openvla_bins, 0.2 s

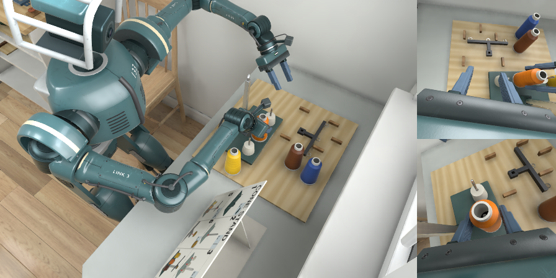R 185 -49 1170, 49 3 87, 71 57 -42, 52. L 264 -200 1182, 46 83 31, -73 55 -40, 52. Base. Camera 1770, -1 -58 -81

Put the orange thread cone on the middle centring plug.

128 128 128 128 128 128 139 128 128 128 128 128 128 120 128 128 128
